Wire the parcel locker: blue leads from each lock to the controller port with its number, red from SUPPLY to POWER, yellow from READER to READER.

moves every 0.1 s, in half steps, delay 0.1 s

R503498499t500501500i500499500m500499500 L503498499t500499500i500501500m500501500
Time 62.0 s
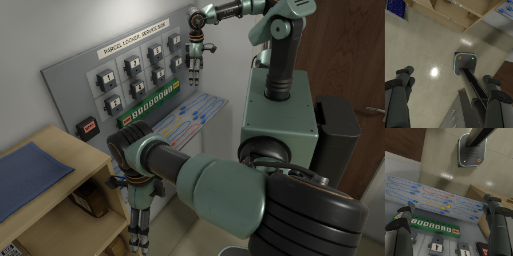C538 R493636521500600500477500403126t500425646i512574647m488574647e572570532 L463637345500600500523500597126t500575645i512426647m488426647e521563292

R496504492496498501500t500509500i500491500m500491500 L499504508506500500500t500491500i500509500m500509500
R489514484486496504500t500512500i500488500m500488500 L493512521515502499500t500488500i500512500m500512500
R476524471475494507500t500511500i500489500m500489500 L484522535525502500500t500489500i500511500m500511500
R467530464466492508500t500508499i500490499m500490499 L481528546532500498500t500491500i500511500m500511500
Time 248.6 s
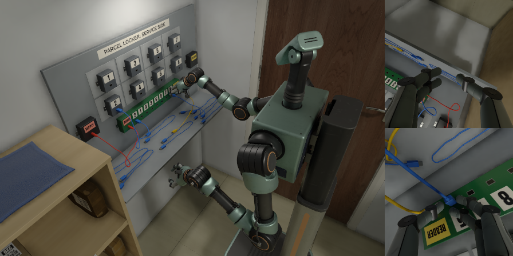C538 R456712607441570540423466446019t500480645i512523646m488510643e551699541 L460737466446560559457541419026t500522645i512478647m488479646e550730386

R538464474i500498500
R556452464501498498500m500505501
R572446454501494496500m500503501
R582448447504488493500
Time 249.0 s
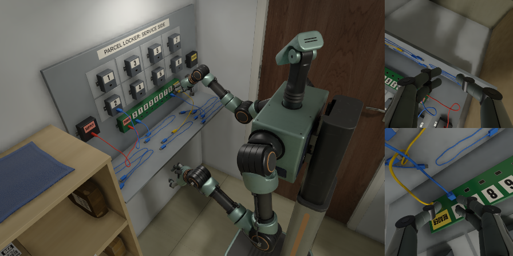C538 R465704601442571540423467446027t500477645i512522647m488520646e554703540 L460737466446560559457541419026t500522645i512478647m488479646e550730386

R586456442506482489500
R584466441507474485500
R577474445507470485500
R560484458505474491500
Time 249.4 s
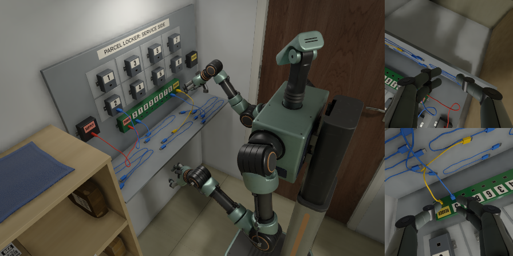C538 R482696590441573535429475434028t500477645i512522647m488521647e561710539 L460737466446560559457541419026t500522645i512478647m488479646e550730386

R543488470503480497500
R521494486500488500500
R508498494
hold
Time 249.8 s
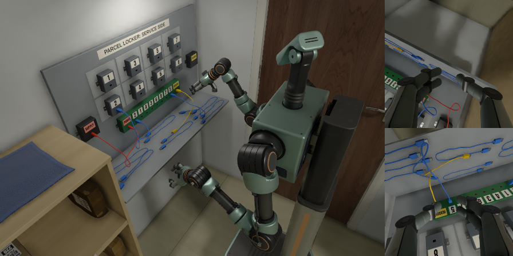C538 R489694584439574529437478425028t500477645i512522647m488521647e568712542 L460737466446560559457541419026t500522645i512478647m488479646e550730386

hold
B500499501
B499492506
B498478515
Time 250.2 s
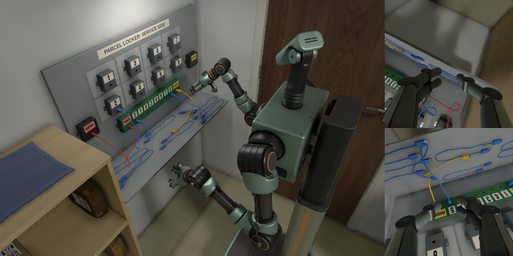C538 R489694584439574529438478425028t500477645i512522647m488521647e568712542 L460737466446560559457541419026t500522645i512478647m488479646e550730386

B497462525
B496450533
B496442539
B496438542
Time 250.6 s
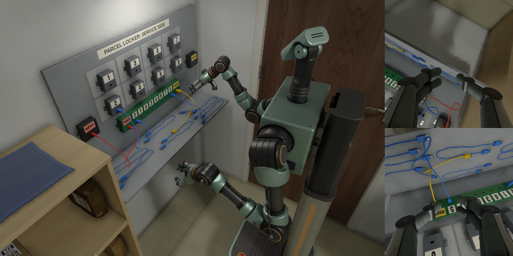C538 R488694589437574524443478421028t500477645i512522647m488521647e570712552 L468737469442560555463541416026t500522645i512478647m488479646e562730394

B496442539
B496450535
B497462527
B498476517
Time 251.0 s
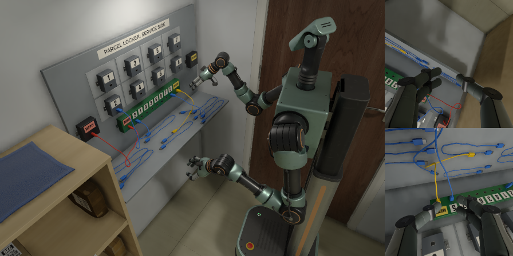C538 R487695597435574517452477415028t500477645i512522647m488521647e573712568 L480737476436560548473540413026t500522645i512478647m488479646e582730411

hold
hold
hold
hold
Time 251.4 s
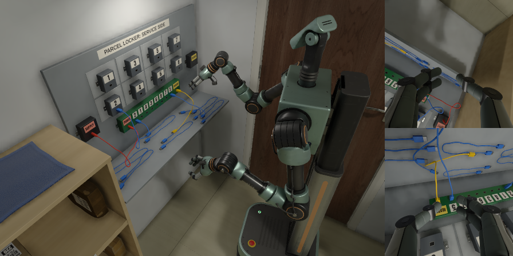C538 R486694597435574516454478414028t500477645i512522647m488521647e572712572 L482737476435560547474541412026t500522645i512478647m488479646e586730415

R505498504
hold
hold
hold
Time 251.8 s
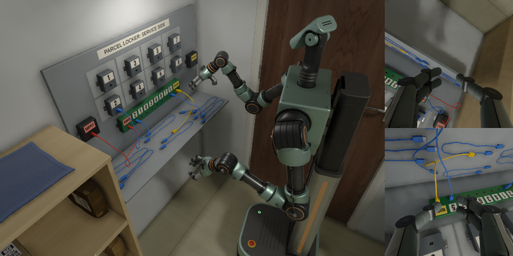C538 R487694598435574516454478414028t500477645i512522647m488521647e573712572 L482737476435560547474541412026t500522645i512478647m488479646e587730415

hold
hold
R490508518503492499500
R477522537503482497500
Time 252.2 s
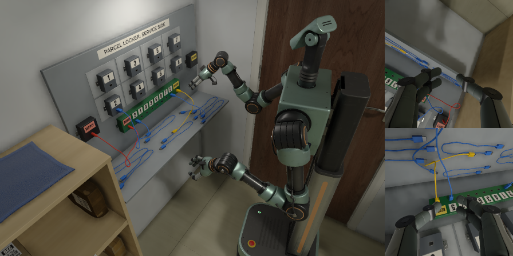C538 R486694598434574516454478414028t500477645i512522647m488521647e573712573 L482737476435560547474541412026t500522645i512478647m488479646e587730416

R468540559503474497500
R464554570504468499500
R468568565503466503500
R472580548502464507500
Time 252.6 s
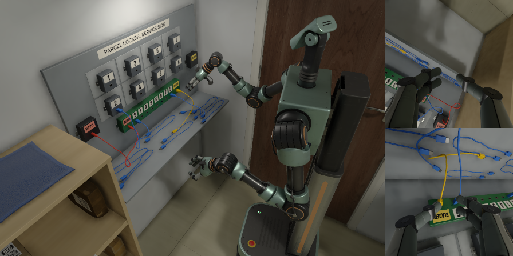C538 R479704610434575505472481406028t500477645i512522647m488521647e576709582 L482737476435560547474541412026t500522645i512478647m488479646e587730415

R475592532500464506500
R474598523496466505500
R473598519492470504500
R474594515491474503500
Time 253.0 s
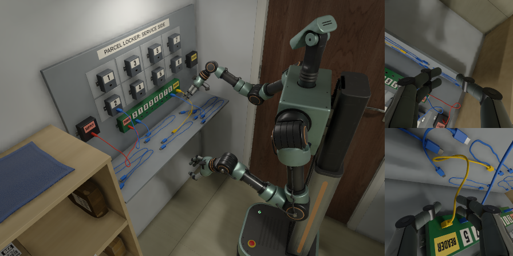C538 R473723616432572487496478402027t500477645i512522646m488521647e579707587 L482737476435560547474541412026t500522645i512478647m488479646e587730415

R479580508492480504500
R485564501494488504500
R490544497497494503500
R493532496500496500500
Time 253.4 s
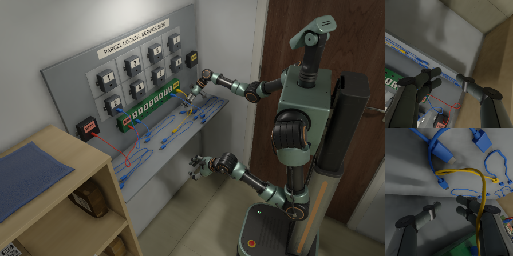C538 R469739618433569474509473404027t500477645i512522646m488521647e574703587 L482737476435560547474541412026t500522645i512478647m488479646e587730416

R495520496
R497514497
hold
R503500499
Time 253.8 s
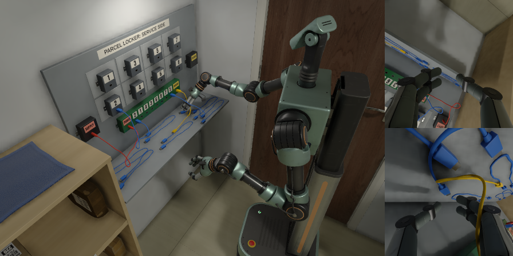C538 R468743617433570473510473404027t500477645i512522646m488521647e572702587 L482737476435560547474541412026t500522645i512478647m488479646e587730416

hold
R503498499
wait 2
R503516499499496502500
R502532501499494502500
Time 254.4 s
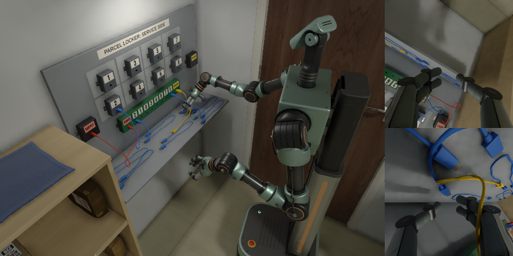C538 R468743617433570474510473404027t500477645i512522646m488521647e572702587 L482737476435560547474541412026t500522645i512478647m488479646e587730416

R502538501500494500500t500505499i500496499m500496499
R500528500t500503500i500497500m500497500
R501518498t500506498i500495499m500495499
R503508499t500518492i500486495m500485495
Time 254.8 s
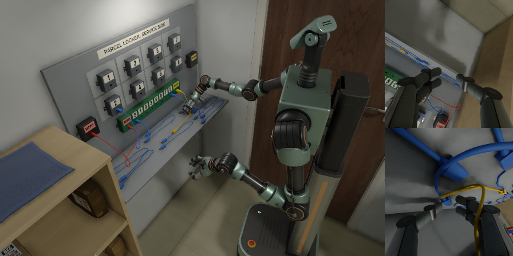C538 R468750617434569471514473405023t500480645i512520646m488520646e570699587 L482737476435560547474541412026t500522645i512478647m488479646e587730416

R503506497t500529485i500477490m500476490
Rt500528485i500477490m500477490
Rt500518491i500481493m500488495
Ri500479492m500496499
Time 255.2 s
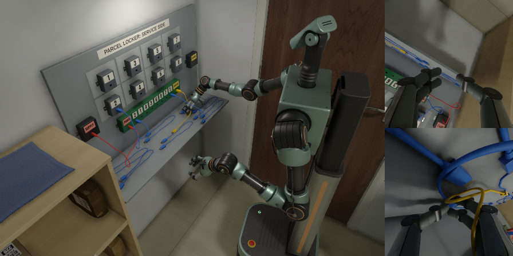C538 R468751617434569471514473405000t500493640i512517645m488501640e569699587 L482737476435560547474541412026t500522645i512478647m488479646e587730416

Rt500521487i500473488m500491496
Rt500523486i500471487m500489495
R501492496
R503480497t500523486i500470487
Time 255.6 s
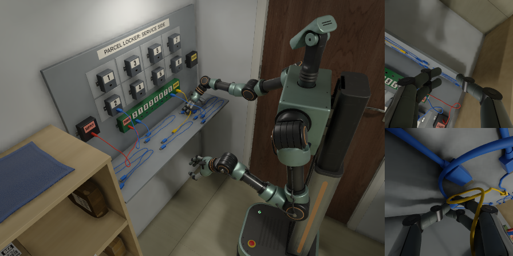C538 R468751618434569471514473405000t500494640i512517646m488499640e569699587 L482737476435560547474541412026t500522645i512478647m488479646e587730416

R506468496t500521488i500471487m500491495
R508460494t500516492i500474490m500495498
R506472494t500511495i500478492m500498500
R505488497t500507498i500482494m500502502
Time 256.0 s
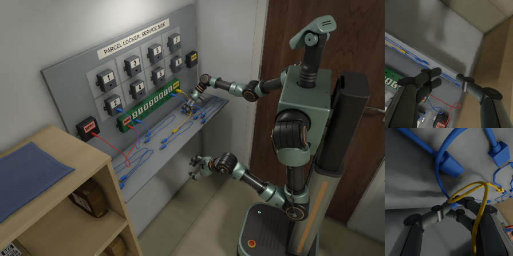C538 R469746617434569471514473405000t500495641i512518647m488500640e571701587 L482737476435560547474541412026t500522645i512478647m488479646e587730416

Rm500500501
R500496500t500509496i500482493
R501496498
hold
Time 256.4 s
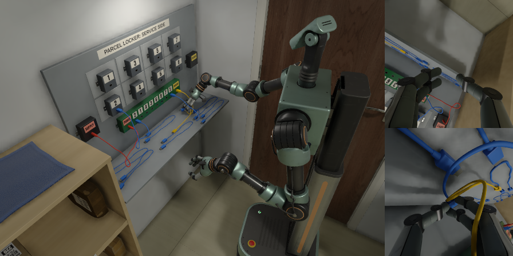C538 R469745617434569471513473405000t500493643i512518648m488501642e572701587 L482737476435560547474541412026t500522645i512478647m488479646e587730415

hold
hold
hold
hold
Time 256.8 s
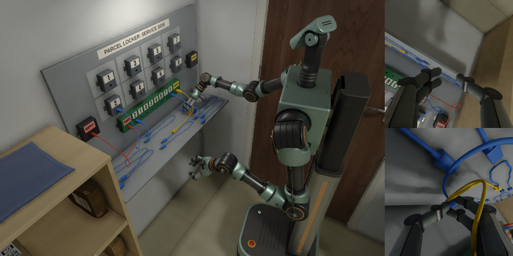C538 R469745617434569471514473405000t500493642i512518648m488501642e572701587 L482737476435560547474541412026t500522645i512478647m488479646e587730415

hold
hold
hold
R509470499498504499500
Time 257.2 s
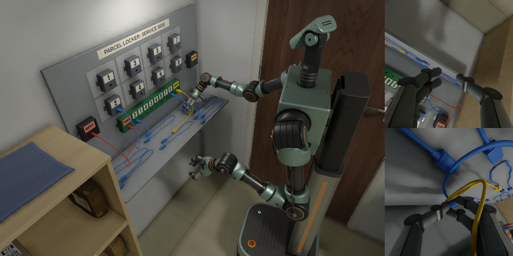C538 R469745617434569471514473405000t500493642i512518648m488501642e572701587 L482737476435560547474541412026t500522645i512478647m488479646e587730415

R515440499497510501500
R520412496497514501500
R521396488497516501500
R521386482500518500500
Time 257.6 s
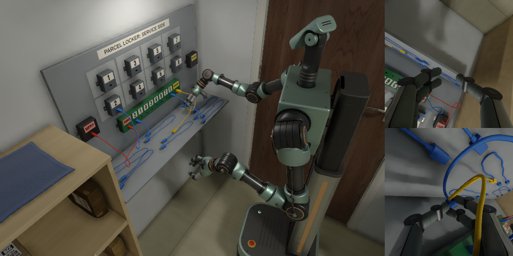C538 R471735617432569474508472404000t500493642i512518648m488501642e577704588 L482737476435560547474541412026t500522645i512478647m488479646e587730415

R524388472500518500500t500514493i500478492m500495498
R523390468499520502500t500517491i500476490m500493496
R524390464501522503500t500520488i500473488m500490494
R528388461503524505500t500523486i500469486m500488493
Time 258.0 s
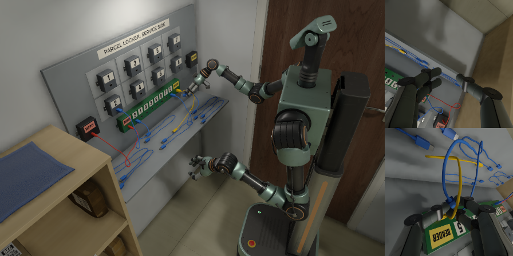C538 R475713612429569484495472404000t500493642i512518648m488500642e581706589 L482737476435560547474541412026t500522645i512478647m488479646e587730415

R528388459502524507500t500525483i500467484m500487493
R528388461499528510500t500527482i500466483m500488493
R526388464498530512500i500465483
R528380465499534516500
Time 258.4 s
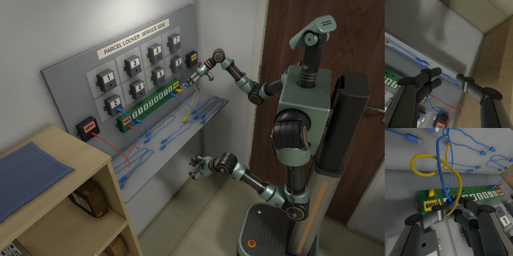C538 R480692606425566498479472406000t500494642i512518648m488495640e579707587 L482737476435560547474541412026t500522645i512478647m488479646e587730415

R529380468499534516500i500465482m500490493
R523410474498528514500
R511440487497520510500
R504472495498510506500
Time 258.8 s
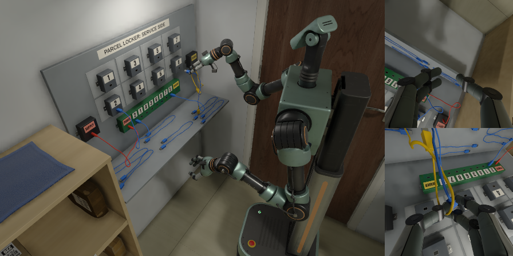C538 R485669600420558514461468414000t500495642i512518648m488495640e571704583 L483737476435560547474541412026t500522645i512478647m488479646e587730415

R502490501499504502500
hold
hold
hold
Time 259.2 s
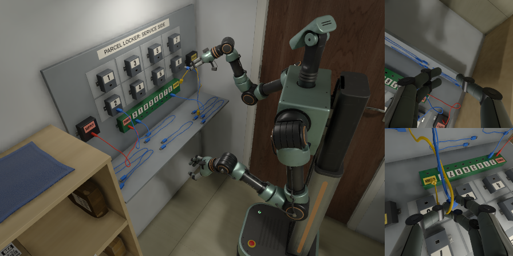C538 R485666600419556518458466416000t500495642i512518648m488495640e569703582 L482737476435560547474541412026t500522645i512478647m488479646e587730416

hold
hold
hold
hold
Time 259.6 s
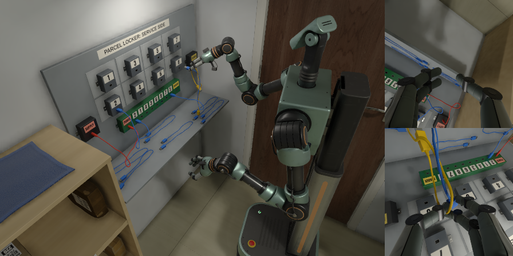C538 R485666600419556518458466416000t500495642i512518648m488495640e569703582 L482737476435560547474541412026t500522645i512478647m488479646e587730416

hold
hold
hold
hold
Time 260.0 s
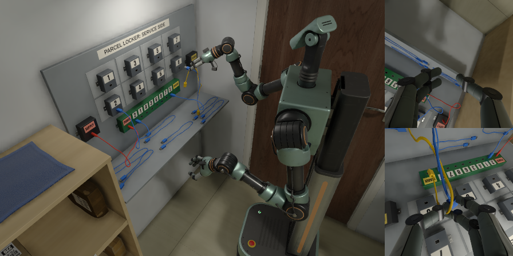C538 R485666600419556518458466416000t500495642i512518648m488495640e569703582 L482737476435560547474541412026t500522645i512478647m488479646e587730416

hold
hold
hold
hold
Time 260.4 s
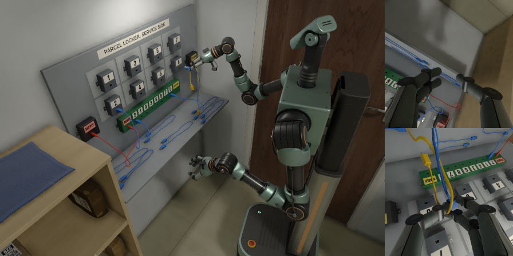C538 R485666600419556518458466416000t500495642i512518648m488495640e569703582 L482737476435560547474541412026t500522645i512478647m488479646e587730416

hold
hold
hold
hold
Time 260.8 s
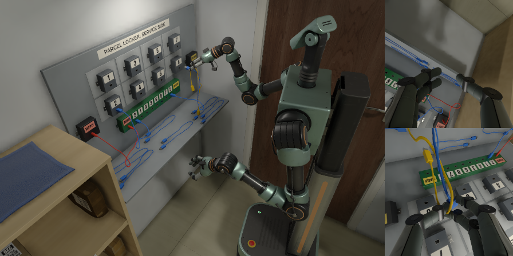C538 R485666600419556518458466416000t500495642i512518648m488495640e569703582 L482737476435560547474541412026t500522645i512478647m488479646e587730416

hold
hold
hold
hold
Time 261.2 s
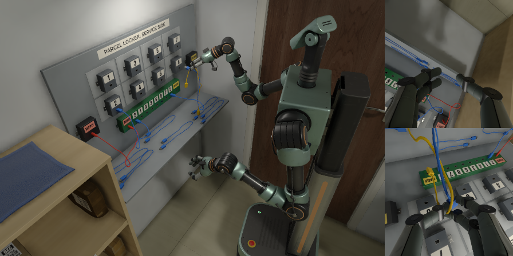C538 R485666600419556518458466416000t500495642i512518648m488495640e569703582 L482737476435560547474541412026t500522645i512478647m488479646e587730416

hold
hold
hold
hold
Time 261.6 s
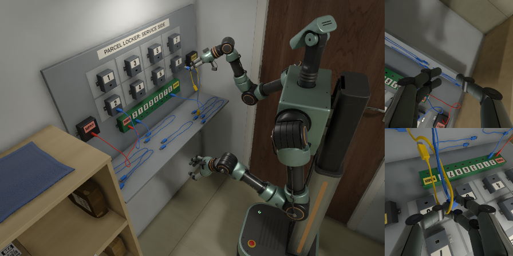C538 R485666600419556518458466416000t500495642i512518648m488495640e569703582 L482737476435560547474541412026t500522645i512478647m488479646e587730416

hold
hold
hold
hold
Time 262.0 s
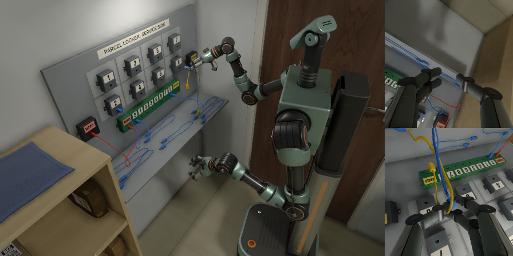C538 R485666600419556518458466416000t500495642i512518648m488495640e569703582 L482737476435560547474541412026t500522645i512478647m488479646e587730416

hold
hold
hold
hold
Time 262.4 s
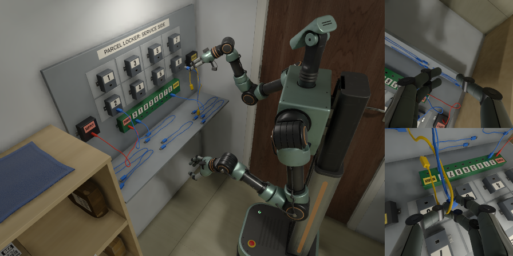C538 R485666600419556518458466416000t500495642i512518648m488495640e569703582 L482737476435560547474541412026t500522645i512478647m488479646e587730416

hold
hold
hold
hold
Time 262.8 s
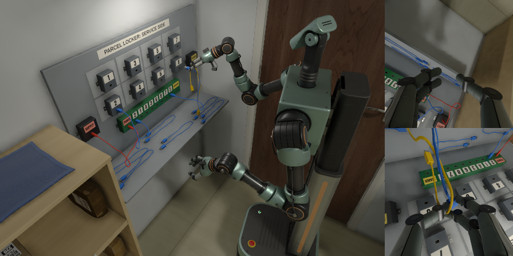C538 R485666600419556518458466416000t500495642i512518648m488495640e569703582 L482737476435560547474541412026t500522645i512478647m488479646e587730416

hold
hold
hold
hold
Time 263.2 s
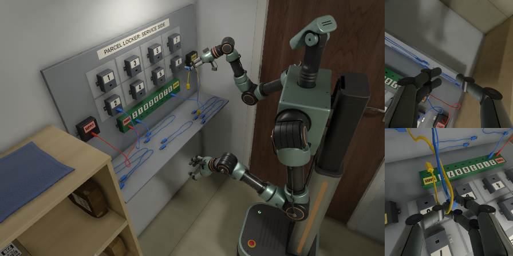C538 R485666600419556518458466416000t500495642i512518648m488495640e569703582 L482737476435560547474541412026t500522645i512478647m488479646e587730416

hold
hold
hold
hold
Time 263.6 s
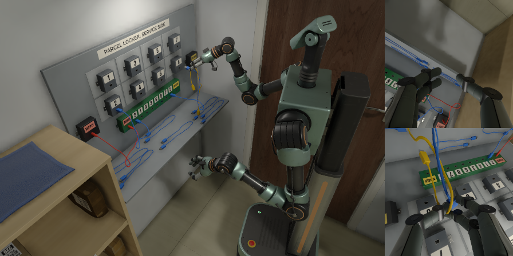C538 R485666600419556518458466416000t500495642i512518648m488495640e569703582 L482737476435560547474541412026t500522645i512478647m488479646e587730416

hold
hold
hold
hold
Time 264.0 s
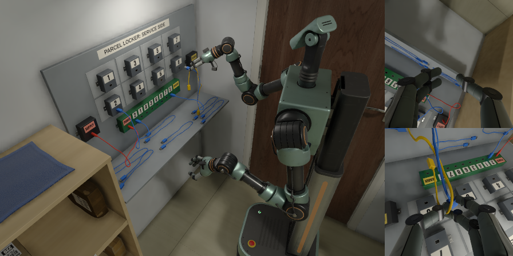C538 R485666600419556518458466416000t500495642i512518648m488495640e569703582 L482737476435560547474541412026t500522645i512478647m488479646e587730416

hold
hold
hold
hold
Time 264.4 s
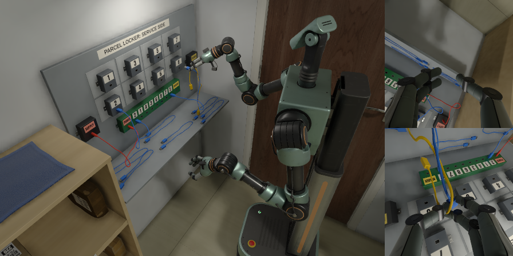C538 R485666600419556518458466416000t500495642i512518648m488495640e569703582 L482737476435560547474541412026t500522645i512478647m488479646e587730416

hold
hold
hold
hold
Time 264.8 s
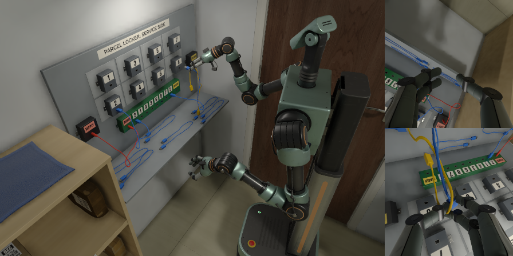C538 R485666600419556518458466416000t500495642i512518648m488495640e569703582 L482737476435560547474541412026t500522645i512478647m488479646e587730416

hold
hold
hold
hold
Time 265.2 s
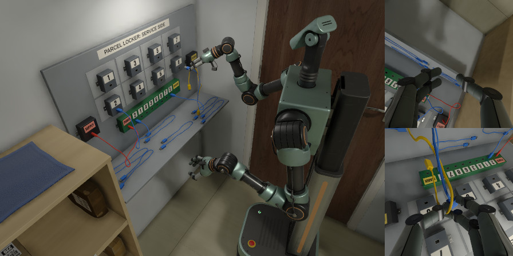C538 R485666600419556518458466416000t500495642i512518648m488495640e569703582 L482737476435560547474541412026t500522645i512478647m488479646e587730416

hold
hold
hold
hold
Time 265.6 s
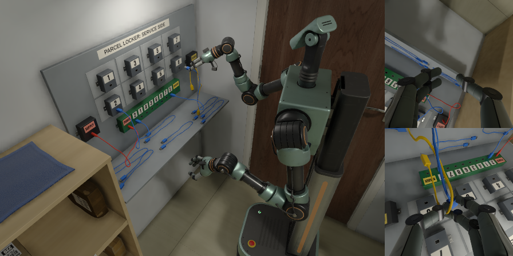C538 R485666600419556518458466416000t500495642i512518648m488495640e569703582 L482737476435560547474541412026t500522645i512478647m488479646e587730416

hold
hold
hold
hold
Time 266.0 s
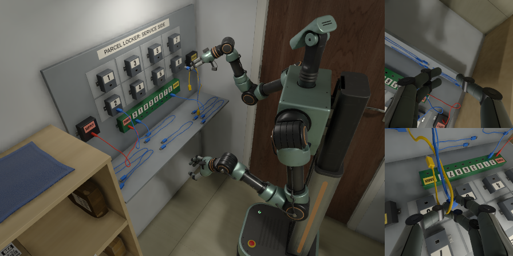C538 R485666600419556518458466416000t500495642i512518648m488495640e569703582 L482737476435560547474541412026t500522645i512478647m488479646e587730416

L503490511503508503500
L503482524506518506500
L503472541510528509500
L504466552511534512500
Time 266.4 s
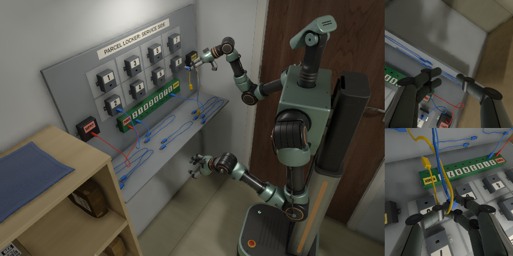C538 R485666600419556518458466416000t500495642i512518648m488495640e569703582 L482735479437558552469542415026t500522645i512478647m488479646e585730414

L505458561513538513500
L504456564513538511500
L506450571513538511500
L508446578515538513500
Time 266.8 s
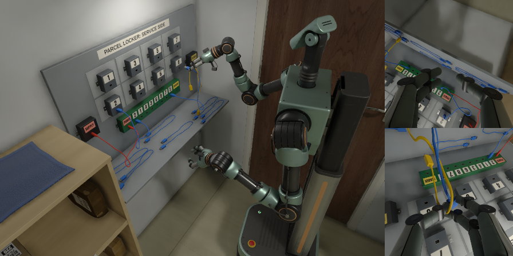C538 R485666600419556518458466416000t500495642i512518648m488495640e569703582 L483728491448549570446545429026t500522645i512478647m488479646e578731416

R503498499 L510444579515538513500
L511446575513536513500
L509448568511536510500
L509450564513538511500
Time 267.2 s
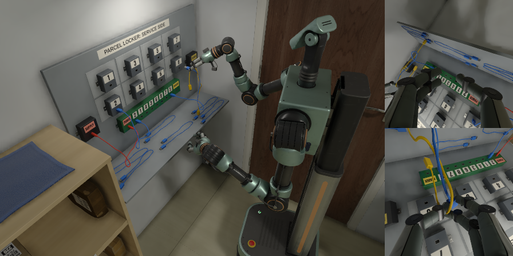C538 R485666600419556518458466416000t500495642i512518648m488495640e569703581 L485717507465537586425545451026t500522645i512478647m488479646e570733430

L509456557513538511500
L507458555512536508500
L506464546510532508500
L505472535509526505500
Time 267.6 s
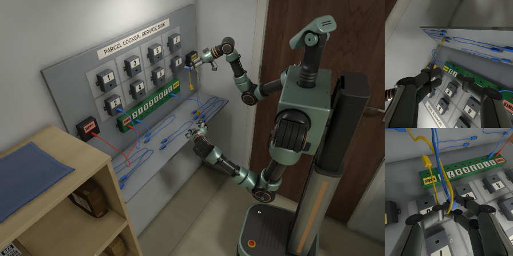C538 R485666600419556518458466416000t500495642i512518648m488495640e569703581 L487707520487527595413542476026t500522645i512478647m488479646e559731440

L505480523507518504500
L504486514504512501500
L503494505502506501500
hold
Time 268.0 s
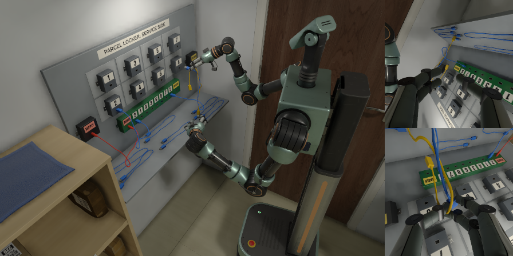C538 R485666600419556518458466416000t500495642i512518648m488495640e569703582 L488703526500523597409541491026t500522645i512478647m488479646e553730445

hold
hold
hold
hold
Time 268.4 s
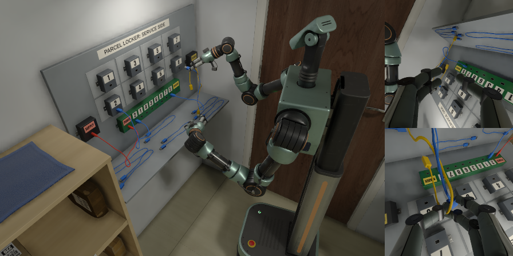C538 R485666600419556518458466416000t500495642i512518648m488495640e569703582 L488703527501522597409541492026t500522645i512478647m488479646e552729445

hold
L501498498
hold
L501498498
